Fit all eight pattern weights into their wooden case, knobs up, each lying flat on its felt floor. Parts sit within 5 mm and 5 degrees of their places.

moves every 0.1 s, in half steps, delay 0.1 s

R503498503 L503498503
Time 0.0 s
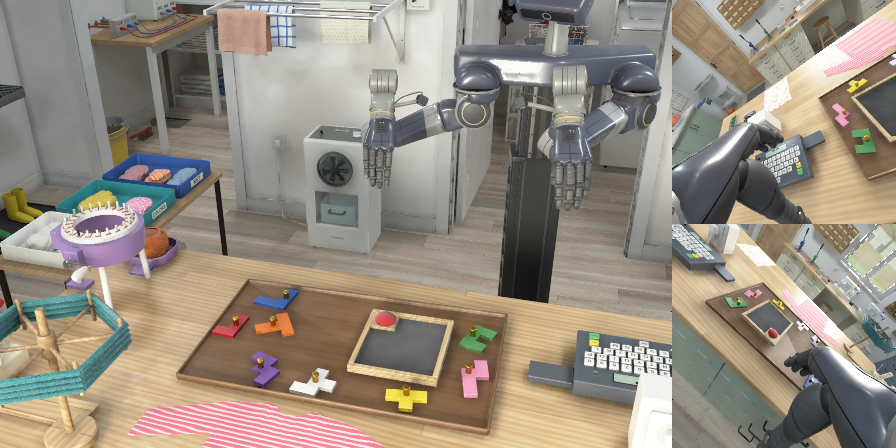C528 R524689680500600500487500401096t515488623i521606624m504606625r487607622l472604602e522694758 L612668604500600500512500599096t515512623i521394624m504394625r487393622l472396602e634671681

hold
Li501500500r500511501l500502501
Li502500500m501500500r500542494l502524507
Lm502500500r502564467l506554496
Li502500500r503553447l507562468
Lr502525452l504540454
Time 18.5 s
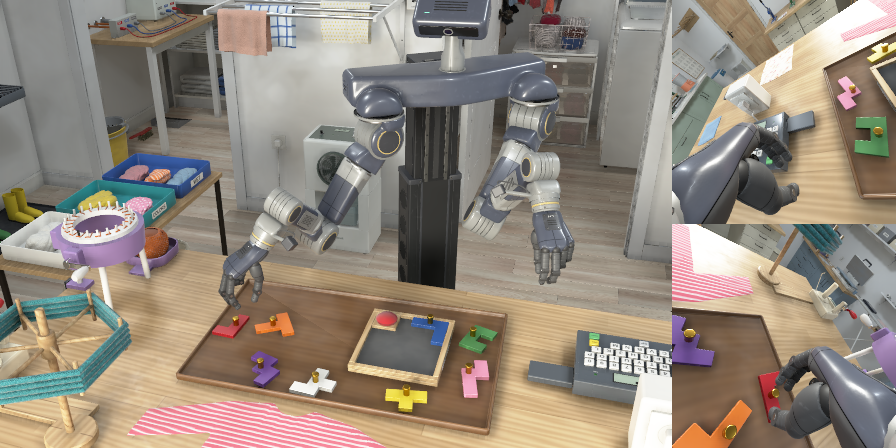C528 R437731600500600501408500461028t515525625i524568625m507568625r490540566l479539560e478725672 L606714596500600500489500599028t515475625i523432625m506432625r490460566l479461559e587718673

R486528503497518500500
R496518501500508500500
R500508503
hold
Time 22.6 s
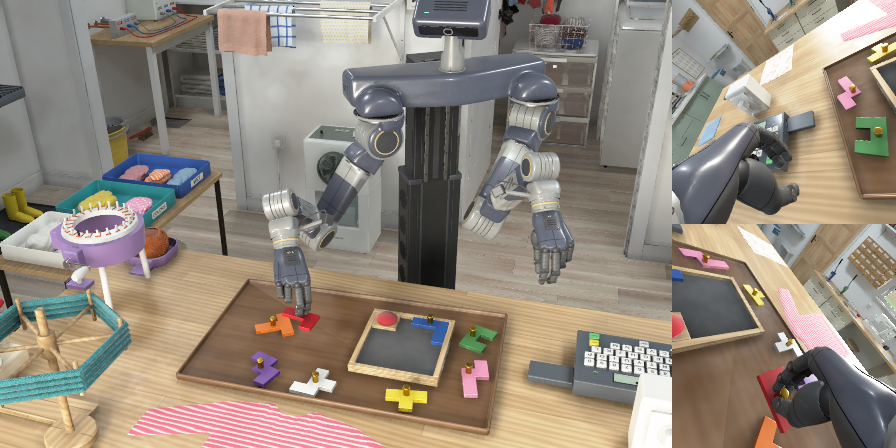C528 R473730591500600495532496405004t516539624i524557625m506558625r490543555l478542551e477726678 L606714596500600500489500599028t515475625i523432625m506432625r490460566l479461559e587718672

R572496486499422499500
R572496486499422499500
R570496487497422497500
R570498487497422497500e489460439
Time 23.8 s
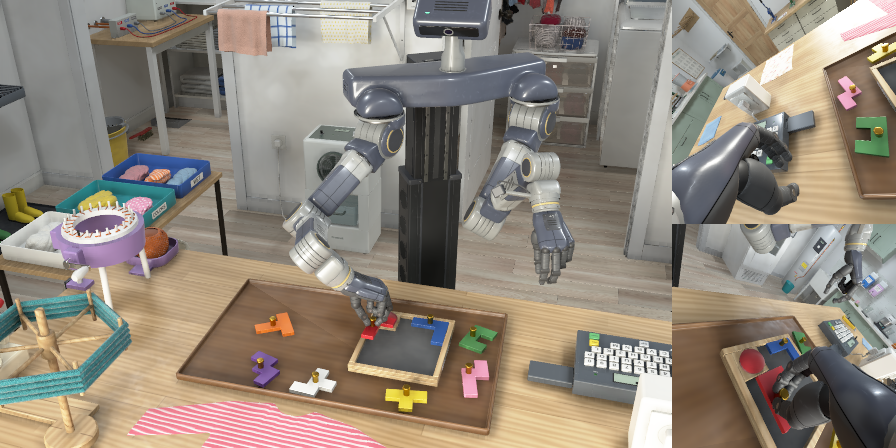C528 R511734582508600500596492527004t515538624i524556625m506558625r490543555l478542551e474704644 L606714596500600500489500599028t515475625i523432625m506432625r490460566l479461559e587718673

R503512503
R503500503
hold
hold
R503498503503500500500
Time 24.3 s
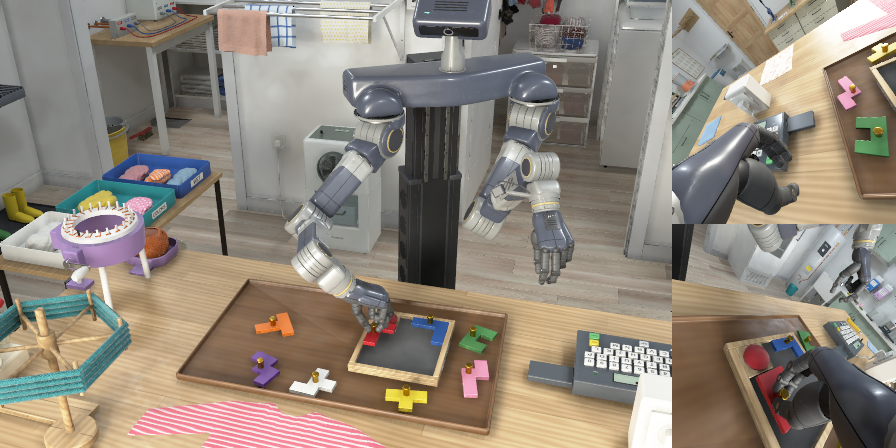C528 R511737582508600501595492529004t515538624i524556625m506558625r490543555l478542551e475705644 L606714596500600500489500599028t515475625i523432625m506432625r490460566l479461559e587718673

R503500503504500501500
R503502503
R503504503t501511497i499497499m499491496
R503508503
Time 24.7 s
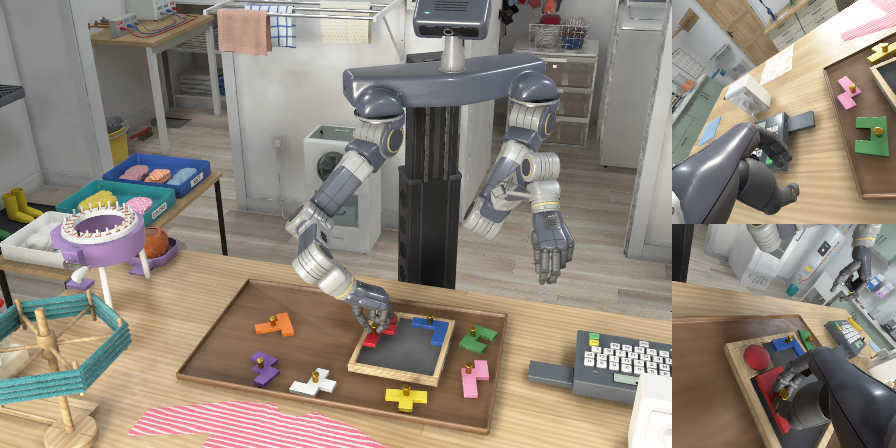C528 R512738582508600503596492528004t515538624i524556625m506558625r490543555l478542551e476705643 L606714596500600500489500599028t515475625i523432625m506432625r490460566l479461559e587718673

R501510504
R499508507
R497504509
R497500509
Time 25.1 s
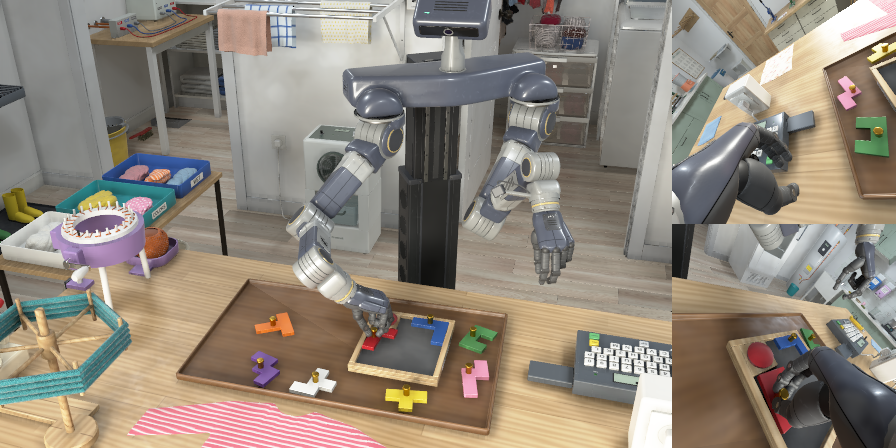C528 R511741583508600503596492528004t515538624i524556625m505558625r490543555l478542551e476706644 L606714596500600500489500599028t515475625i523432625m506432625r490460566l479461559e587718673

R497498509
hold
R501498504
hold
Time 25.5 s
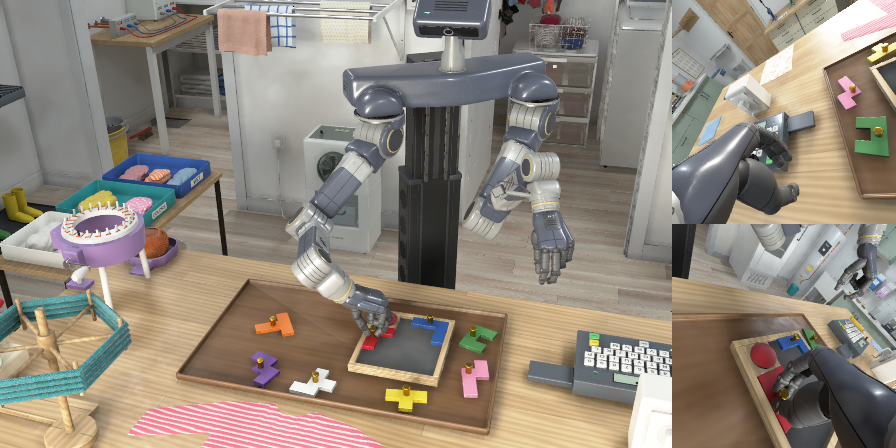C528 R511741584508600503596492529004t515538624i524556625m505558625r490543555l478542551e476706645 L606714596500600500489500599028t515475625i523432625m506432625r490460566l479461559e587718673

hold
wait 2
R501498504t500505498i499498499m500496498
Rt500501500i500500501m500499500
Rt500499500i500502500m500502500
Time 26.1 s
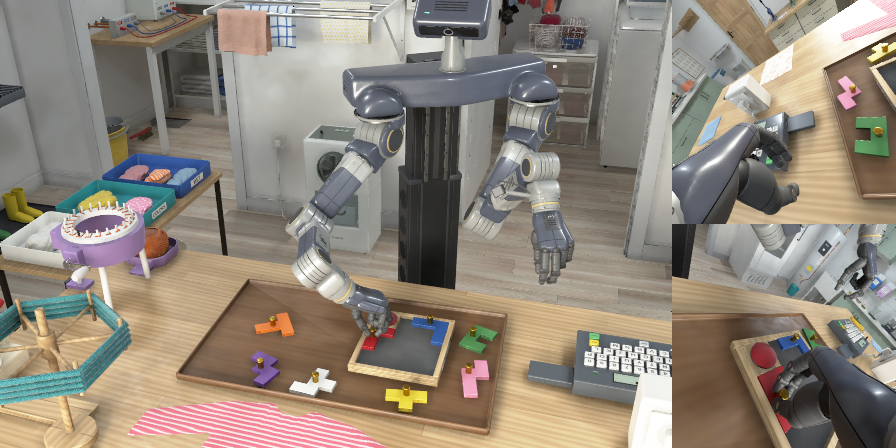C528 R511741584508600503596492529005t515538624i524556625m505558625r490543555l478542551e476707645 L606714596500600500489500599028t515475625i523432625m506432625r490460566l479461559e587718673

Rt500497500i500503500m500503500
Rt500497500i500504500m500504500
Rt500491500i500508500m500508500r500499502l500499501
Rt500490500i500509500m500509500r501496503l501498505
Rm501506500r500499505l500499504
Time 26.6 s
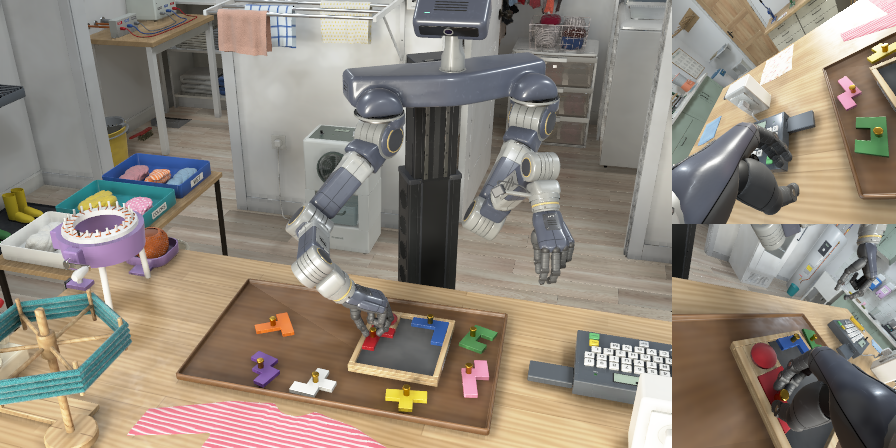C528 R511741584508600503596492528014t514533625i524561625m505563626r490543556l478542551e476707645 L606714596500600500489500599028t515475625i523432625m506432625r490460566l479461559e587718673

Rr500499504l501498504
Rm501500500r500500507l500499504
Rr500499505l501499504
Rr500500504
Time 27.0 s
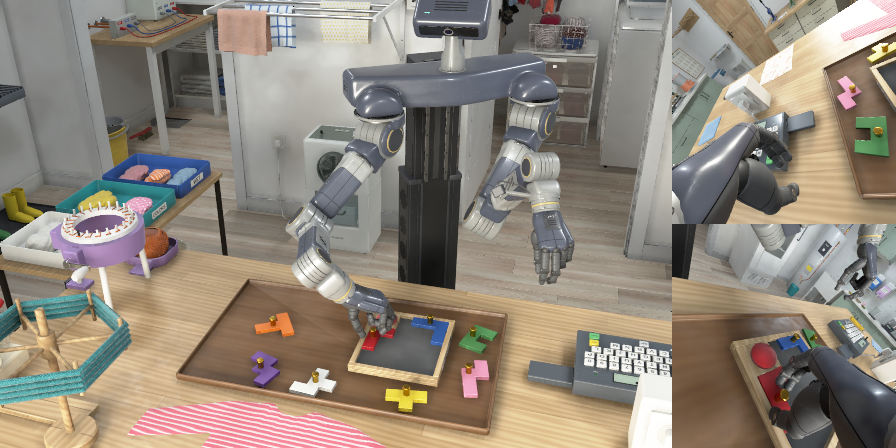C528 R511741584508600503596492528028t514525624i524568625m506569626r490541562l478539556e476707645 L606714596500600500489500599028t515475625i523432625m506432625r490460566l479461559e587718673

R501488501r500500502
R501470501l500500501
R497458497501508501500
R488454489501520501500
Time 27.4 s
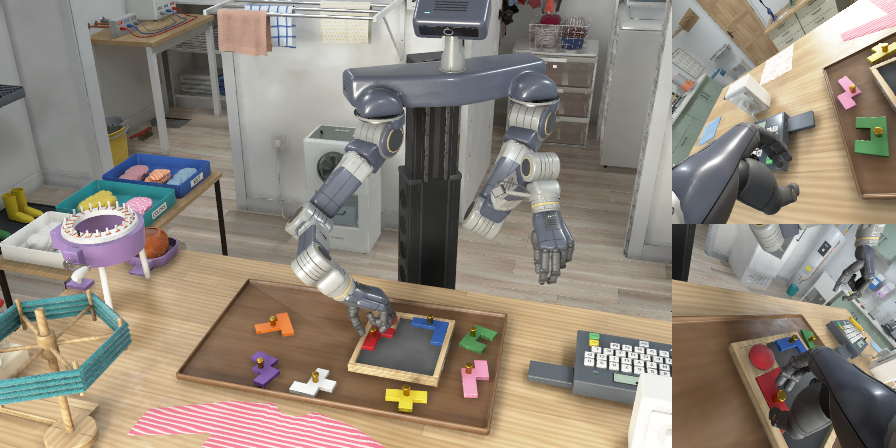C528 R511738584508600503596492528028t514525624i524568625m507569626r490540566l479539559e475706644 L606714596500600500489500599028t515475625i523432625m506432625r490460566l479461559e587718673

R474462469499536501500e484482502
R457476450499554504500e483482503
R438488429500568506500e486480500
R426494412500574506500
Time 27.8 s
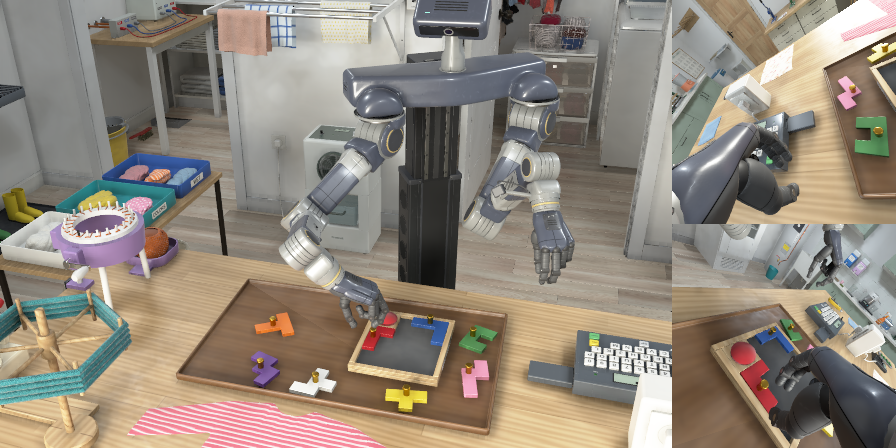C528 R505731577506600501600494502028t514525624i524568625m507569626r490540566l478539559e472702644 L606714596500600500489500599028t515475625i523432625m506432625r490460566l479461559e587718673

R422496408499576507500
R428498414499572507500
R442508430500562506500
R457524450499550504500
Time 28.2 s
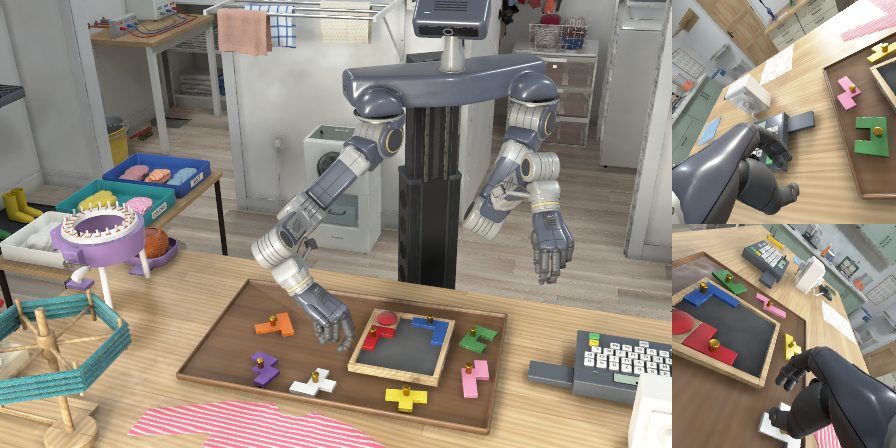C528 R488730557502600500586498449028t514525624i524568625m507569626r490540566l478539559e471697642 L606714596500600500489500599028t515475625i523432625m506432625r490460566l479461559e587718673

R473532468499534504500
R487530485500520503500
R496520496
R501508501499502501500
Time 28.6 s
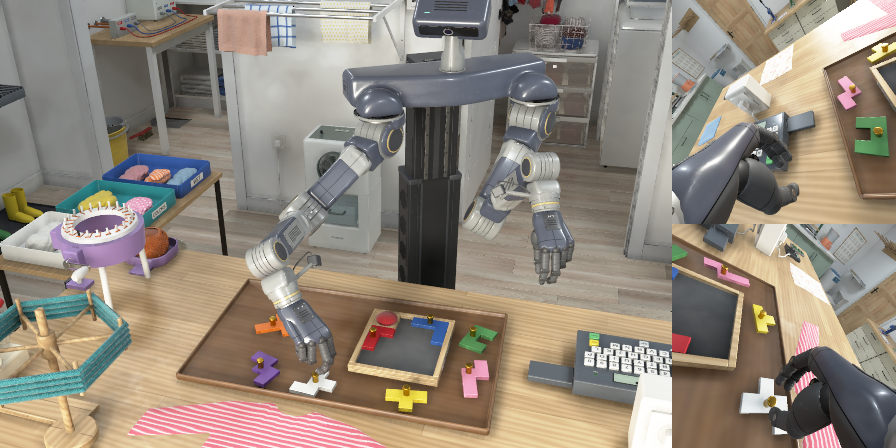C528 R481736549500600500569500427028t514525624i524568625m507569626r490540566l478539559e473697640 L606714596500600500489500599028t515475625i523432625m506432625r490460566l479461559e587718673

R503500503
hold
hold
R501510504t501505500i500496500m500494500
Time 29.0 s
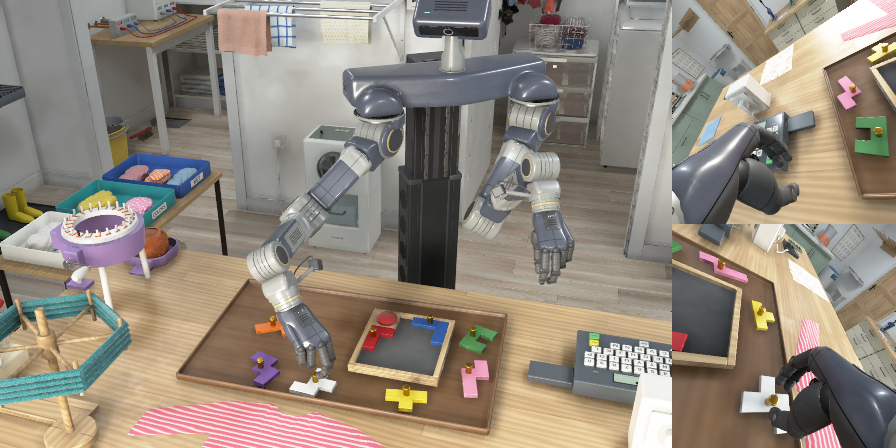C528 R481738548500600500568500427028t514525624i524568625m507569626r490540566l478539559e473698641 L606714596500600500489500599028t515475625i523432625m506432625r490460566l479461559e587718673

R501522504
R503526503t501505500i500496500m500494500e501504501
R503524503t500505500i500496500m500494500
R500514503500502500500t500504500i500496500m500494500
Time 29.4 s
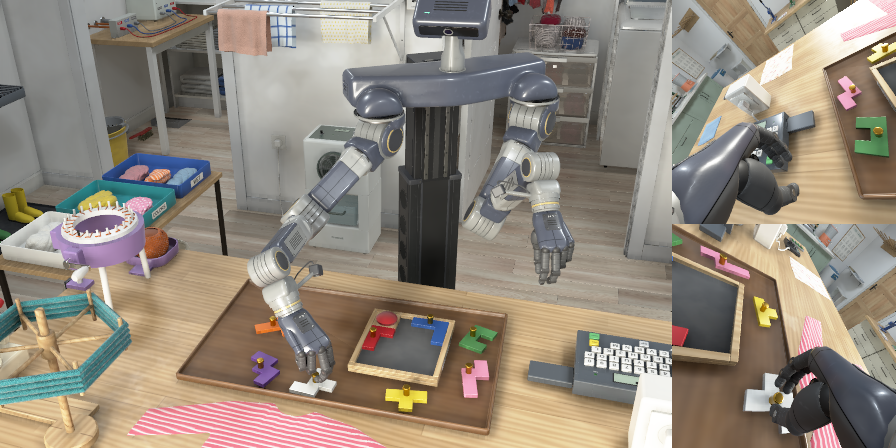C528 R481742549500600500568500427019t515530624i524564625m507563626r490540566l478539559e473699641 L606714596500600500489500599028t515475625i523432625m506432625r490460566l479461559e587718673

Rt500504500i500495500m500494500
Rt500505500i500495500m500494499
Rt500505500i500495500m500494500
Rt500499500i500495500m500499500
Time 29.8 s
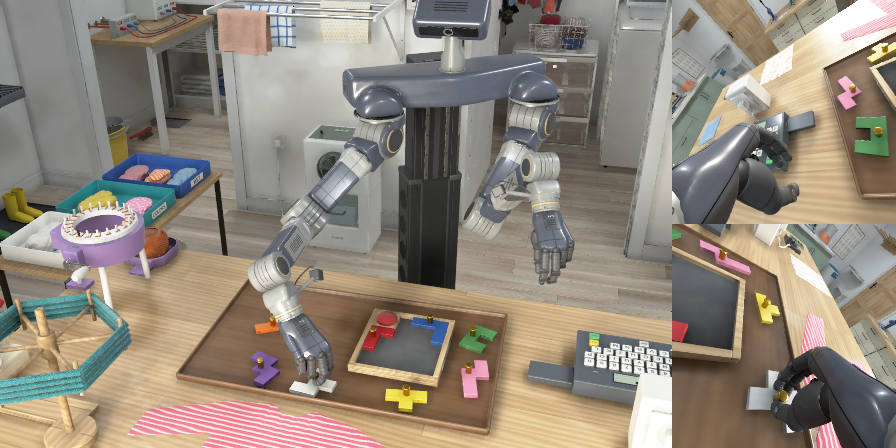C528 R481744549500600500568500426009t515534625i524559625m507557626r490540566l478539559e473699641 L606714596500600500489500599028t515475625i523432625m506432625r490460566l479461559e587718672

Rt500499499i500495500
Ri500495500
Rt500506499i499499500m500496499
Rt500511498i499499499m499495498r500500498l501500499
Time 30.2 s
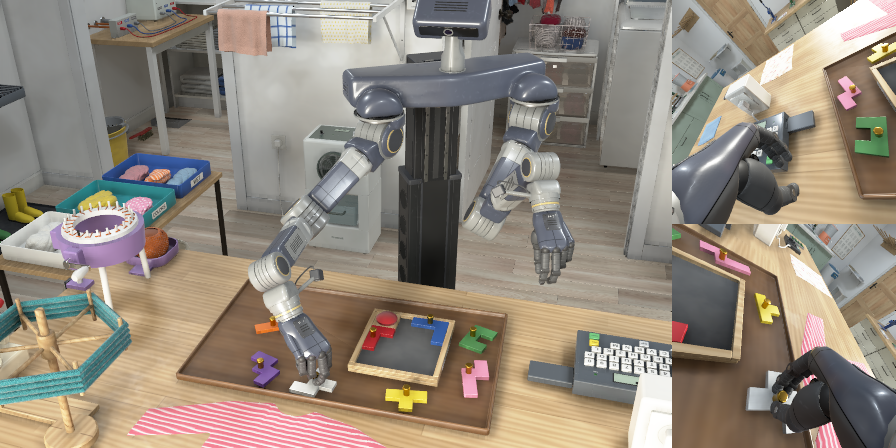C528 R481744549500600500568500426008t515532625i524554626m507556626r490540566l478539559e473699641 L606714596500600500489500599028t515475625i523432625m506432625r490460566l479461559e587718672

Rt501513497i499498498m499494497r500500497l501500497
Rt501511497i499497498
Ri499495498m500494497r500500497
R503492503r500500497l501501497
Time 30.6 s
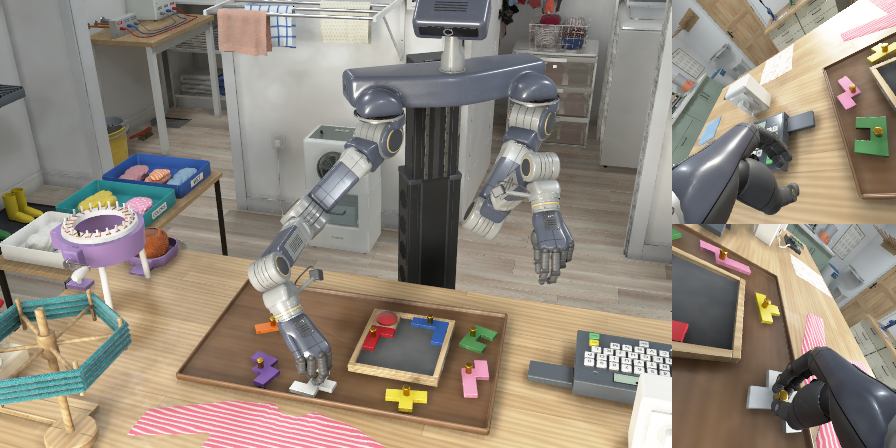C528 R481744549500600500568500426005t515535625i524555625m506555625r490540564l479539557e473700641 L606714596500600500489500599028t515475625i523432625m506432625r490460566l479461559e587718672

R503472503m500495498
R504450504499502501500t500509497r500500497
R512442511499512501500t500510497i498494498m500494498r500500497l500500498
R523446522497524500500t500512496m500493497l500500498
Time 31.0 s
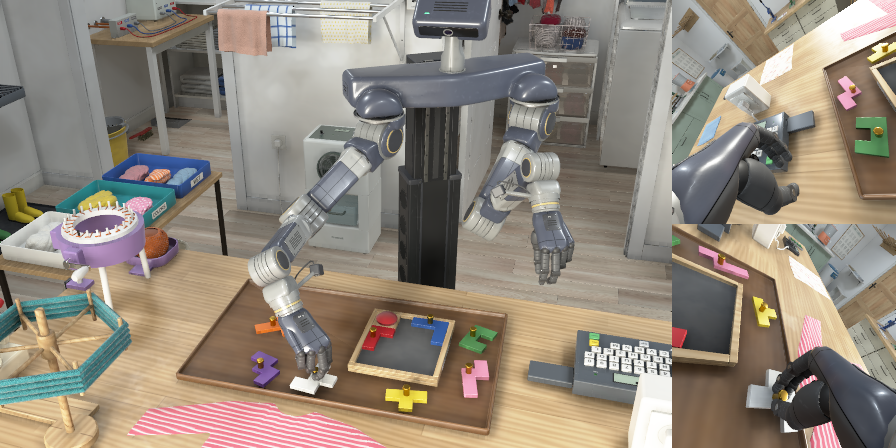C528 R481739549499600500567500426004t516536624i524555625m506555626r490540561l479540554e472698641 L606714596500600500489500599028t515475625i523432625m506432625r490460566l479461559e587718672

R540460536497538500500t500513496i498493497r500501497
R560474547499550501500l500501499
R579486559499558501500l500501499
R593492568496562501500r499501499
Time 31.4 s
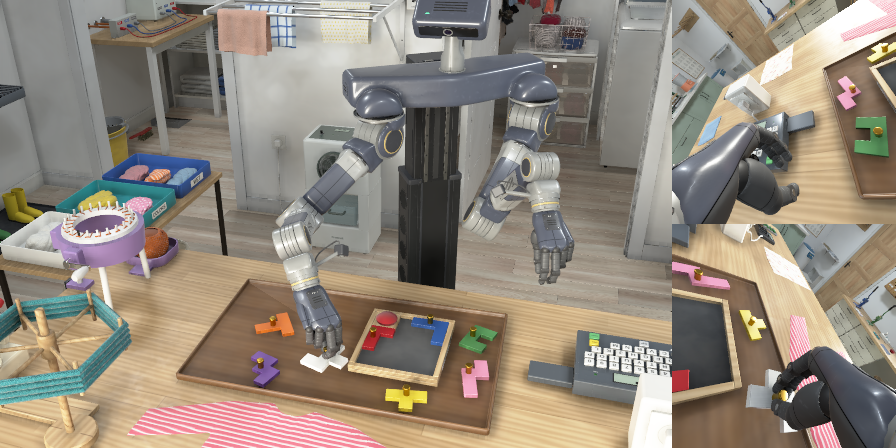C528 R489731555498600499545500411004t516536624i524555625m507554626r490541557l479540552e470706651 L606714596500600500489500599028t515475625i523432625m506432625r490460566l479461559e587718672

R599496573496564501500e529548528
R600496574496568501500r499501499l500501499e538538506
R600494574497568503500e549530481
R600494574497568503500e560520458
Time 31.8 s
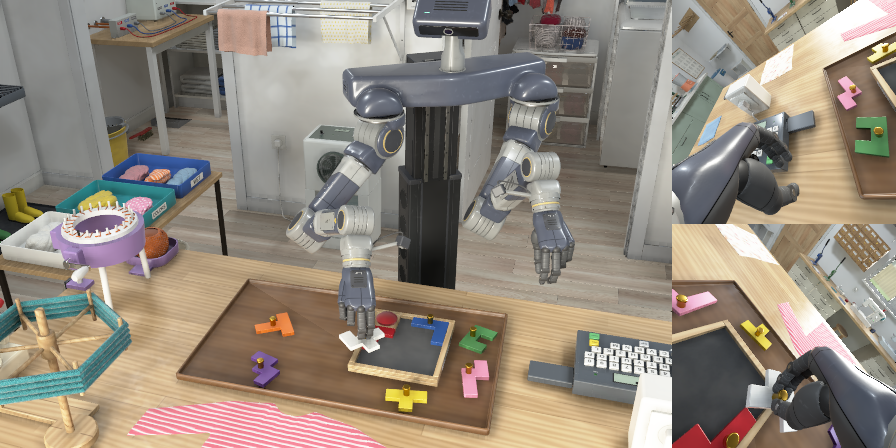C528 R509731570496600497498497400004t516536624i524555625m507554626r490542557l478541551e476717657 L606714596500600500489500599028t515475625i523432625m506432625r490460566l479461559e587718673

R595496569499566504500e568508444
R587496562499560504500e570496436
R576496542499542501500e520444419
R543504527501528501500e460380409
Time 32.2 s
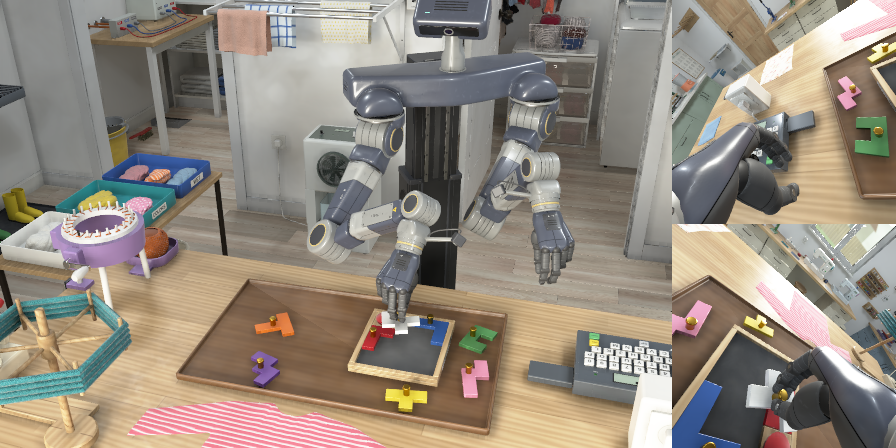C528 R529730585493600497452494413004t516536624i524555625m507554626r490542556l478542551e489720648 L606714596500600500489500599028t515475625i523432625m506432625r490460566l479461559e587718673

R513510521504524504500e456370422
R505514518504520504500e485404447
R509522514503514503500e502450469
R509528508501510501500e505488489
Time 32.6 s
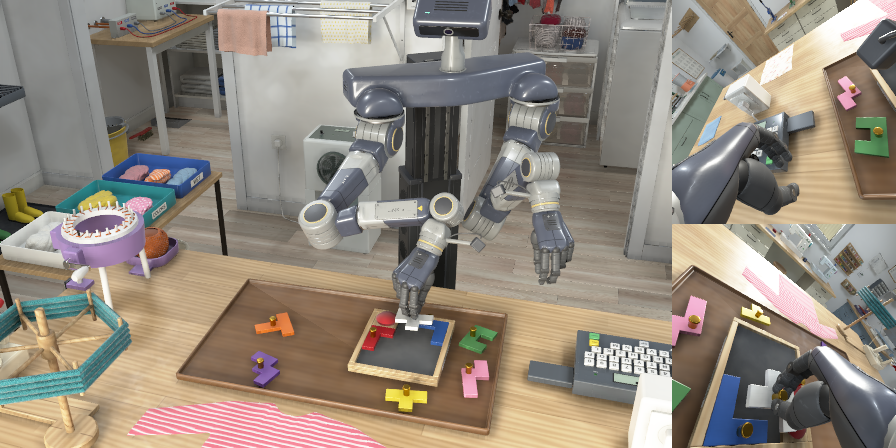C528 R535733589491600499437493423004t516536624i524555625m507554626r490542556l478542551e484697632 L606714596500600500489500599028t515475625i523432625m506432625r490460566l479461559e587718673

R504518504e504502499
hold
hold
hold
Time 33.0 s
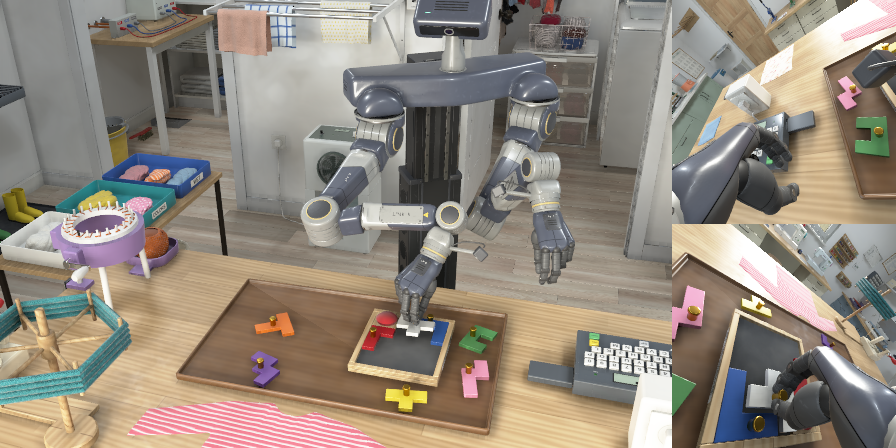C528 R536737590490600500433493426004t516536624i524555625m507554626r490542556l478542551e484696631 L606714596500600500489500599028t515475625i523432625m506432625r490460566l479461559e587718673

R504498501507500504500e508482486
R504500501513500507500t499512496r500501500e514468477
R504500501509500505500e510470481
R501504501503500503500e504480490
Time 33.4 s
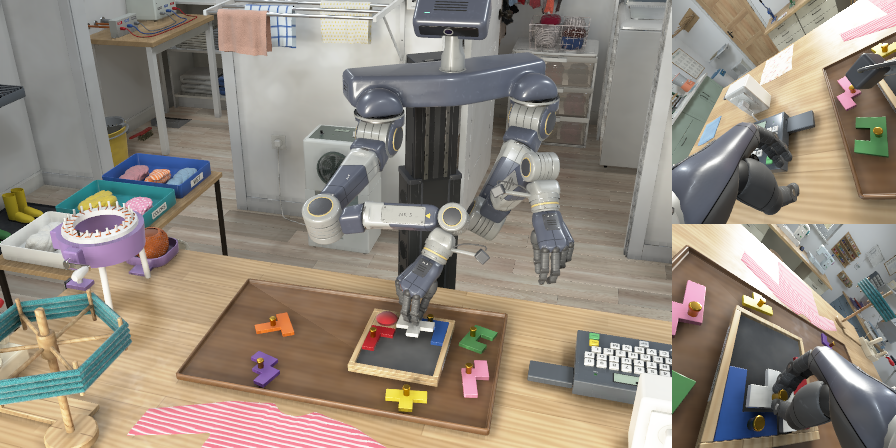C528 R536738590488599505434495425004t516536624i524555625m507554626r490542556l478542551e486693629 L606714596500600500489500599028t515475625i523432625m506432625r490460566l479461559e587718673

R500508503e500486494
R500510506e499488496
R500506506e499488496
R500502506e499486496
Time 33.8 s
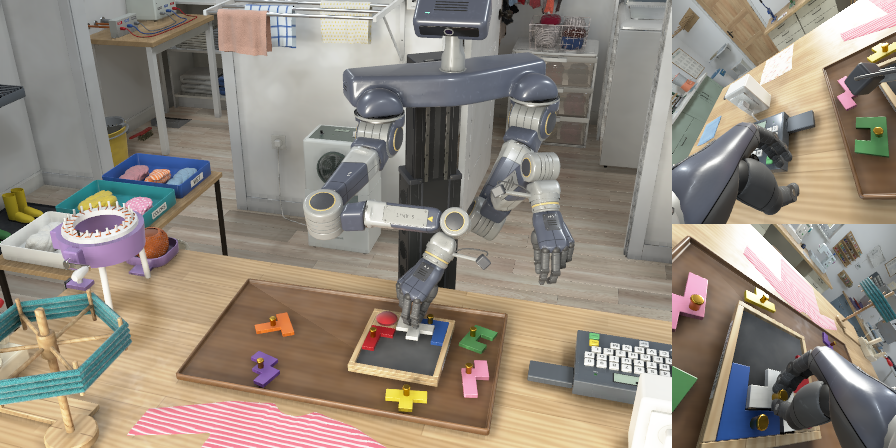C528 R536740590487599506434496425004t515536624i524555625m507554626r490543556l478542551e486689627 L606714596500600500489500599028t515475625i523432625m506432625r490460566l479461559e587718673

R502500507e500484494
R502498507e500484494
Re500484494
R501498504e500482494
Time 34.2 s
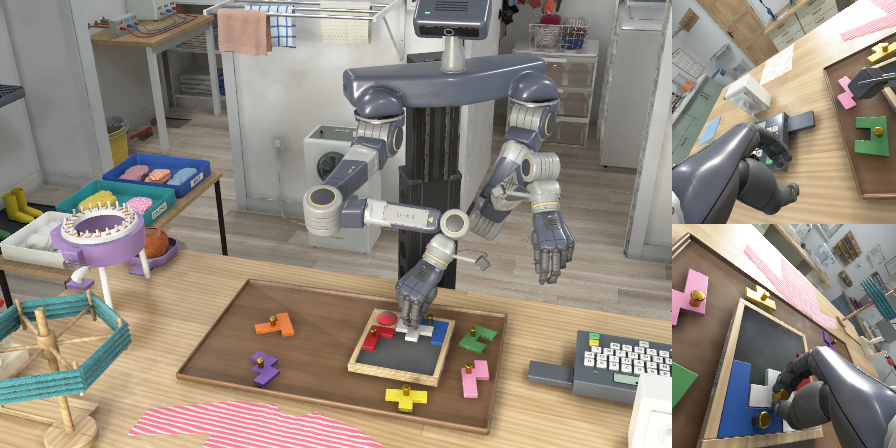C528 R536741591487599506434495425004t515536624i524556625m507554626r490543556l478542551e485686626 L606714596500600500489500599028t515475625i523432625m506432625r490460566l479461559e587718673

hold
hold
hold
R501500504t499506498i499496499m499496498
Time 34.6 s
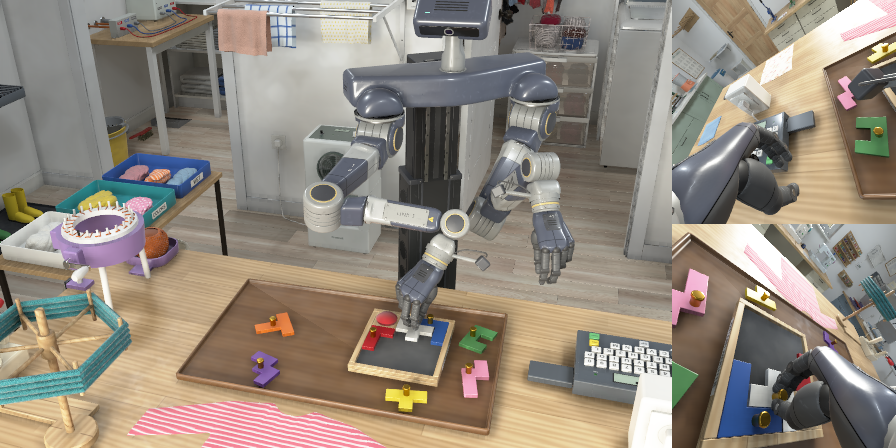C528 R536741591487599506434496425004t515536624i524556625m507554626r490543556l478542551e485684626 L606714596500600500489500599028t515475625i523432625m506432625r490460566l479461559e587718673

Rt499500500i500499500m500499500
Rt500498500i500502500m500502500
R500498503t500497500i500503500m501503500
Rt500496500i500504500m500504500
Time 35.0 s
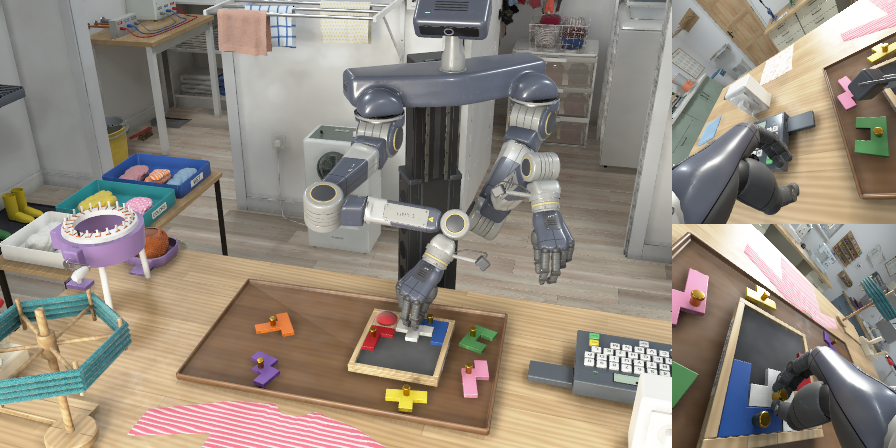C528 R536741591487599506434496425007t515535625i524558626m507556626r490543556l478542551e485684626 L606714596500600500489500599028t515475625i523432625m506432625r490460566l479461559e587718673

Rt500492500i500507500m500511500r500499502l500499501
Rt500490500i500510500m500513499r500497503l501497503
Rt500491500i500508500m500509499r500498506l500499504
Rt500493500i500504500r500499504l500499503
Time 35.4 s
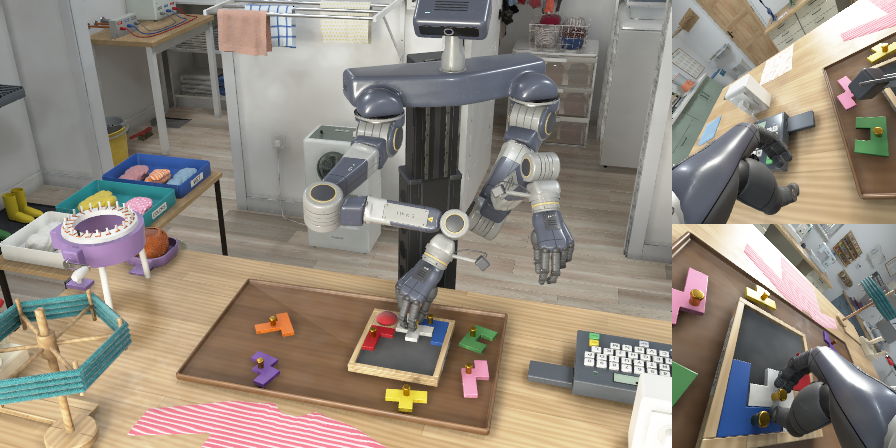C528 R536741591487599506434496425025t515527624i524566626m507567626r490541558l478540553e485684626 L606714596500600500489500599028t515475625i523432625m506432625r490460566l479461559e587718673

Rr500500503l500501504
R501488504t500497500r500500502l501499504e501488496
R501470504r500500502l501499504e497464492
R506458497t500503500r500500502e505448486
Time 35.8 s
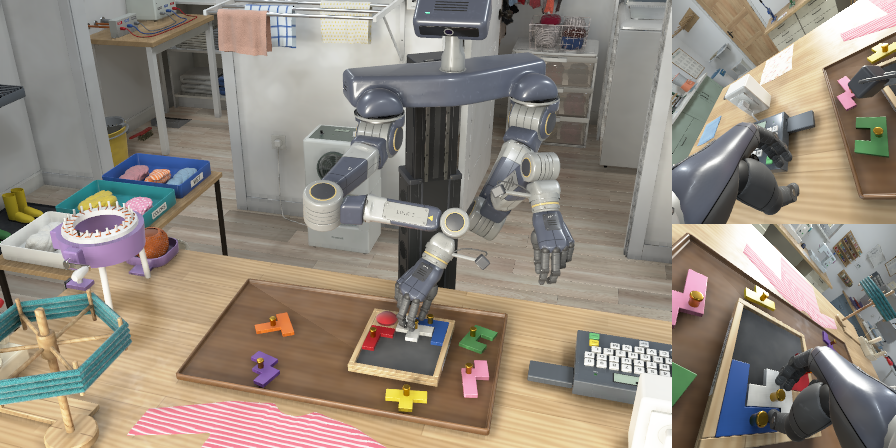C528 R536740591487599506434496425032t515521624i524568626m507569625r490540563l478540558e485683625 L606714596500600500489500599028t515475625i523432625m506432625r490460566l479461559e587718673

R512456484499504499500r500500502e517446483
R525464466499510496500t500504500r500500502e532444478
R540476444496514493500r500500502e546454475
R554486424494516492500e565480473
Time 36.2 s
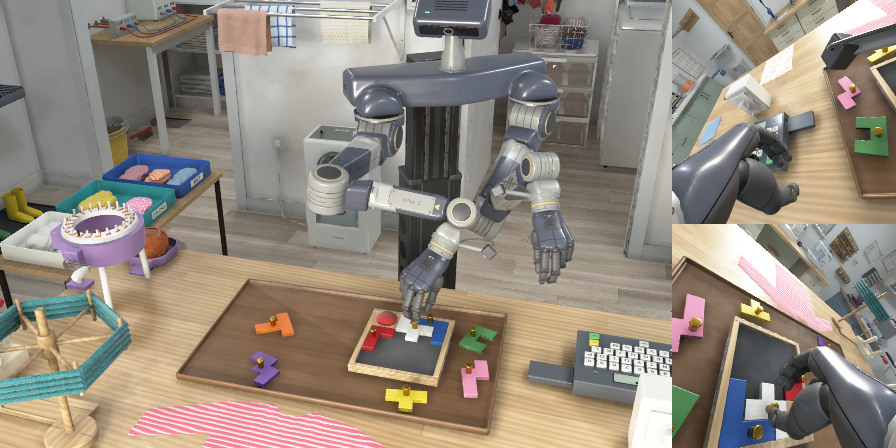C528 R540731585489599506430496429029t515525624i524568626m507569625r490540565l479539559e488671622 L606714596500600500489500599028t515475625i523432625m506432625r490460566l479461559e587718673

R565494407494518492500e582498473
R566496403494518492500e593504476
R563498411494516492500e590508484
R551506427493514493500e585514490
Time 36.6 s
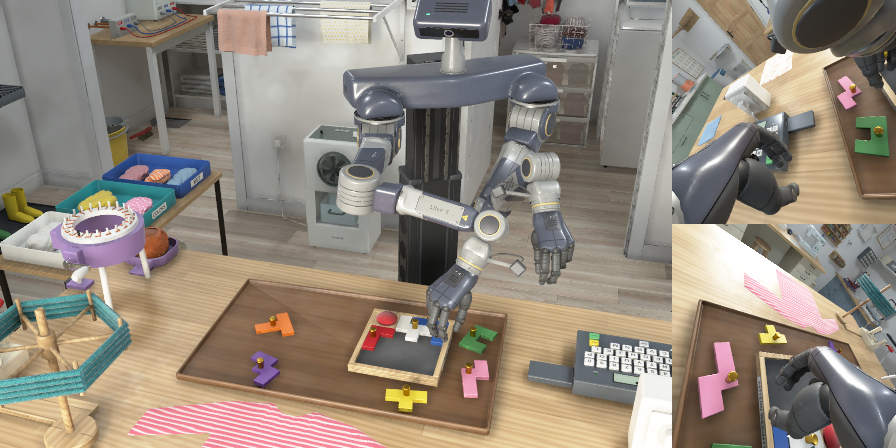C528 R553730565496600503421499439028t515525624i524568626m507569625r490540566l479539559e505669616 L606714596500600500489500599028t515475625i523432625m506432625r490460566l479461559e587718672

R537524447494512494500e571518496
R522536468496508496500
R510530484496504499500
R504520496497502500500
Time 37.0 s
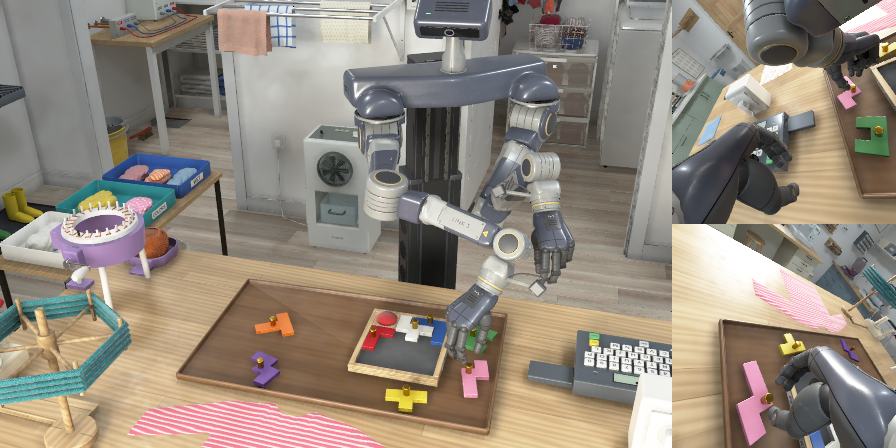C528 R561736554500600501416500445028t515525624i524568626m507569625r490540566l479539559e520672615 L606714596500600500489500599028t515475625i523432625m506432625r490460566l479461559e587718672

hold
R500500503
hold
hold
R500510503t500505500i500494500m499495500
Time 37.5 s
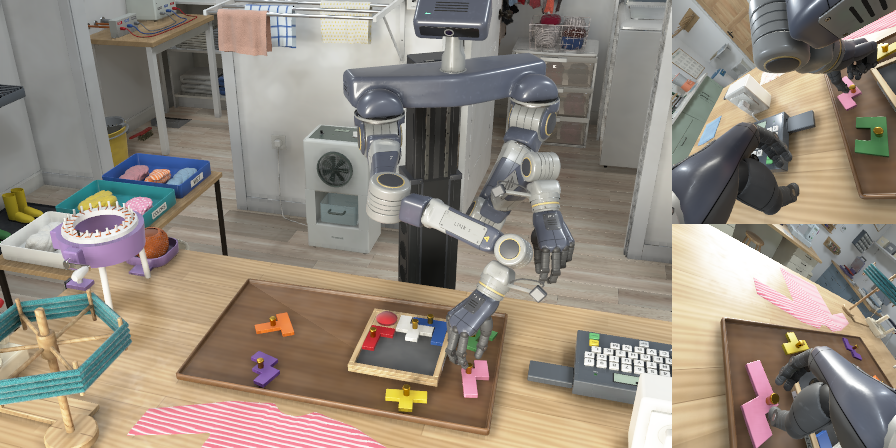C528 R561738554500600500416500446028t515525624i524568626m507569625r490540566l479539559e522674615 L606714596500600500489500599028t515475625i523432625m506432625r490460566l479461559e587718672

R500520503
R501526501i500494500m500495500
R500524503t500504500i500494500m500495500
R501514504t500504500i500494500m500495500
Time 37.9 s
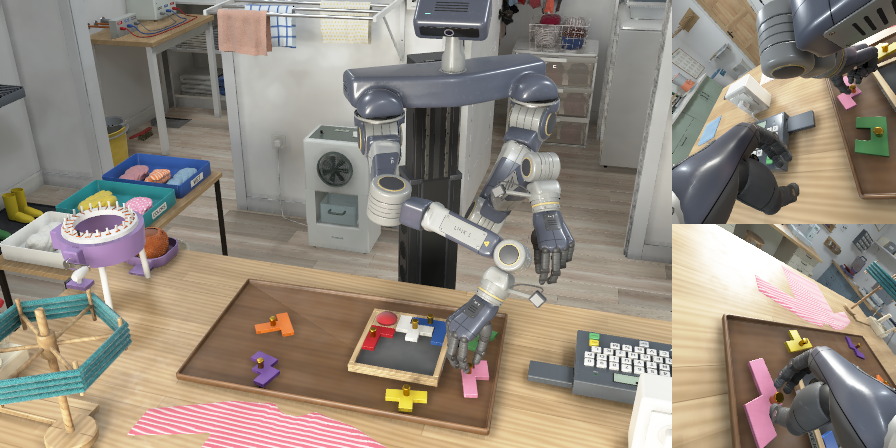C528 R561742553500600500416500446019t515530624i524563626m506564625r490540566l479539559e522676615 L606714596500600500489500599028t515475625i523432625m506432625r490460566l479461559e587718672

Rt500504500i500494500m500495500
Rt500504500i499493500m500495500
R500498503t500504500i500493500m500495500
Rt500505500m500497500
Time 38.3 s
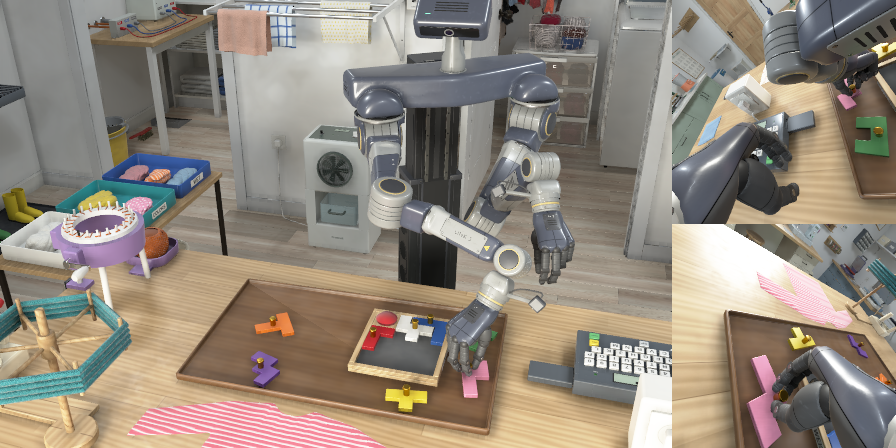C528 R561744554500600500416500446008t515534624i524556626m506559626r490540566l479539559e522677615 L606714596500600500489500599028t515475625i523432625m506432625r490460566l479461559e587718672

Rt500504498i499497498m500498498
Rt500509497i498496498m500497498r500501498l500501498
Rt501513495i498495497m500495497r500500497l501500497
Rt501512496
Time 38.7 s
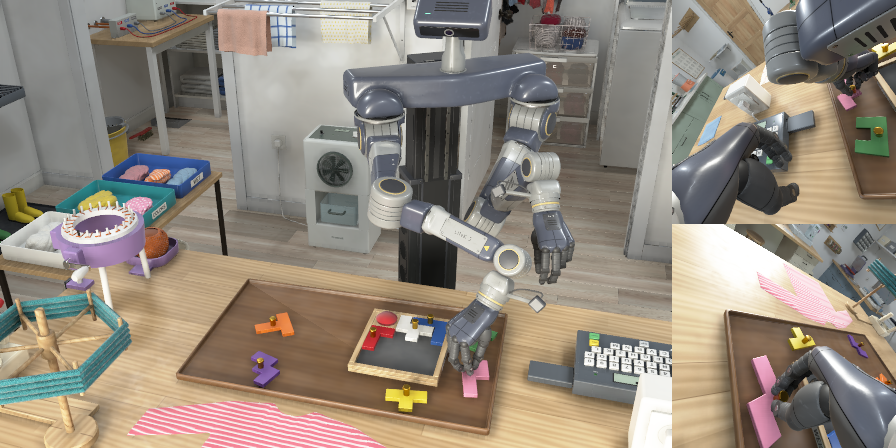C528 R561744554500600500416500446005t515535624i524553626m506557625r490540566l479539559e523677615 L606714596500600500489500599028t515475625i523432625m506432625r490460566l479461559e587718672

Rt501512496m499493497r500500497l501501498
Ri499495498r500500497l501501498
Rl500500498
R500492503r500500497l500500498
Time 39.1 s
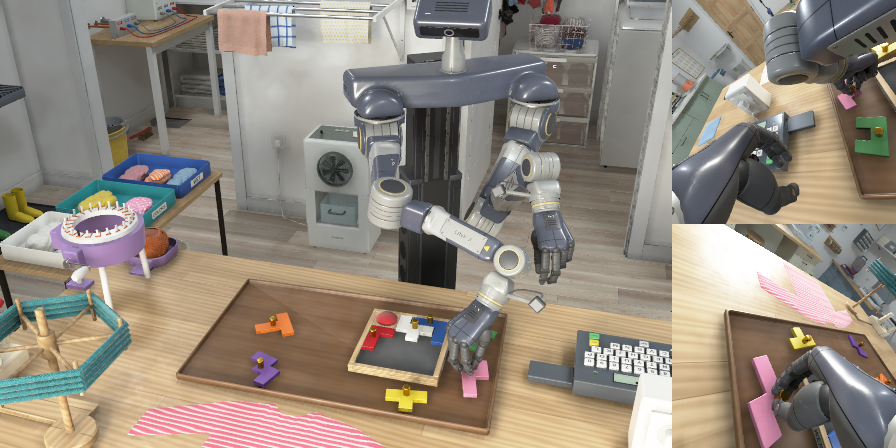C528 R561744554500600500416500446004t515536624i524552625m506557625r490540561l479540555e523677615 L606714596500600500489500599028t515475625i523432625m506432625r490460566l479461559e587718672

R500474503
R500452503499498499500t501510497m500494498r500501497l500501498
R496444504499486499500t501508498i499497499m500495498l500501498
R489446506497472500500t501509498i499496499r500501498e456468497
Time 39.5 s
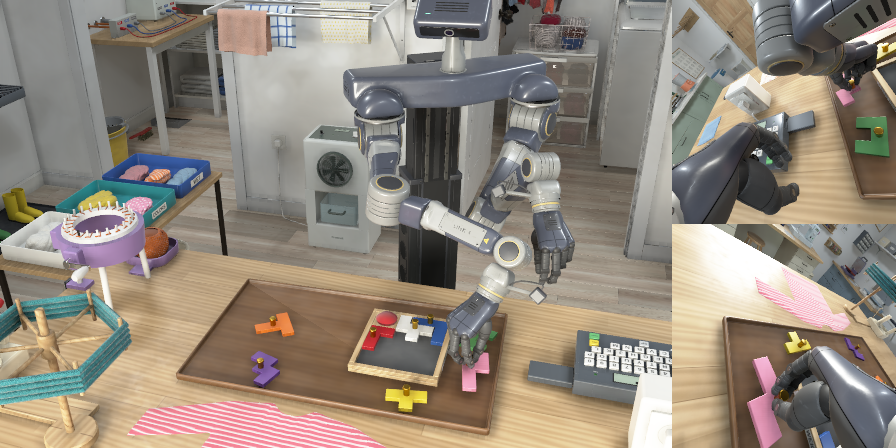C528 R561738553500600499417500444003t515536624i524552625m506557625r490541559l479540553e521675615 L606714596500600500489500599028t515475625i523432625m506432625r490460566l479461559e587718672

R479458507497454500500t501510497m500494498r500501498l500501498e428470503
R469474512499438499500t501512496i498494498m500494497e403480512
R461488515499428499500r499501499e384488525
R456494516499424499500r499502499e382490536
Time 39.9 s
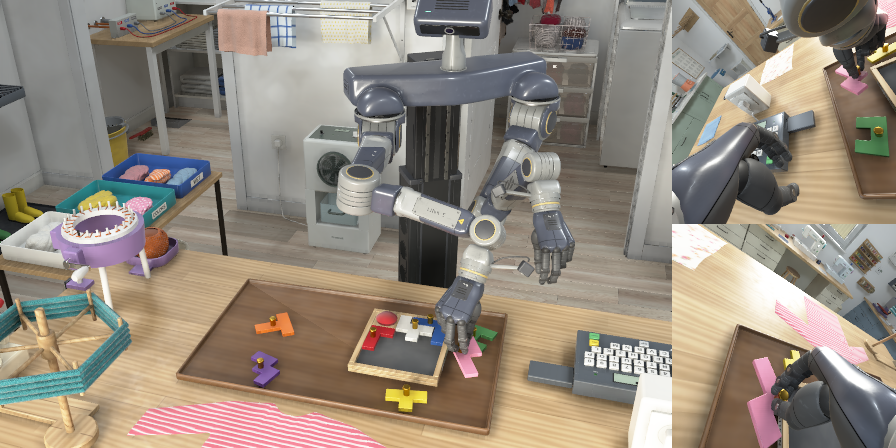C528 R556731555501600498444499417003t516536624i524553626m506557625r490542556l478542551e505669616 L606714596500600500489500599028t515475625i523432625m506432625r490460566l479461559e587718673

R455496518497422497500t500511496e386492546
R456496516499422496500e395500554
R456496516500422497500e408506558
R459496516500424497500e423502557
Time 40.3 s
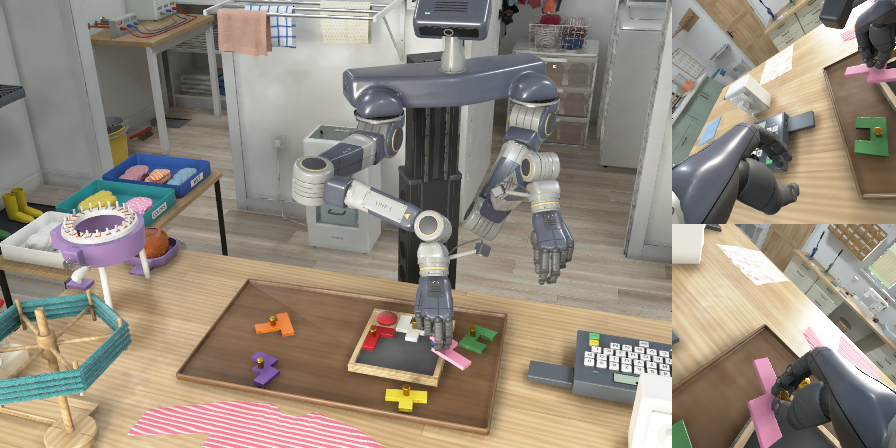C528 R546731558503600499500499400003t516536624i524553626m506557625r490543556l478542551e480667626 L606714596500600500489500599028t515475625i523432625m506432625r490460566l479461559e587718672

R462498513500430497500e444496546
R465496511500436497500e460510539
R465496511500438497500e469530532 Le497496500
R466496512500438497500e481546526
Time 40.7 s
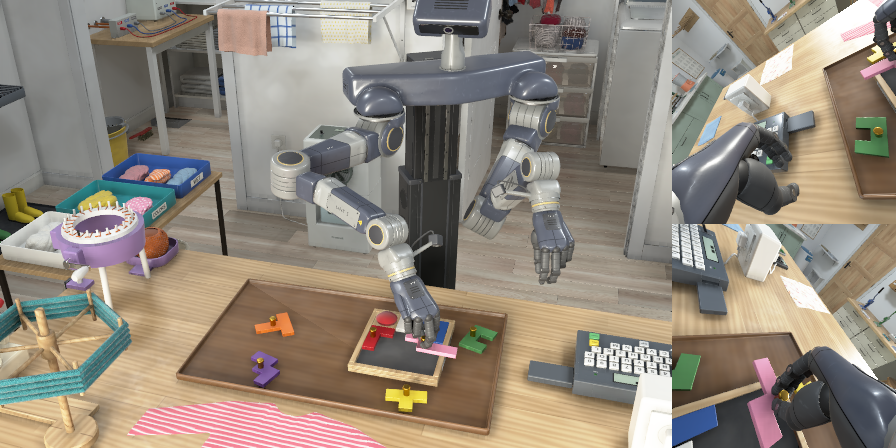C528 R537730561505600501549498413003t515536624i524552626m506557625r490543556l478542551e467668637 L606714596500600500489500599028t515475625i523432625m506432625r490460566l479461559e587717673

R466496512500438497500e495548511
R465494513500432497500
R461498515501424499500
R459496516503420497500
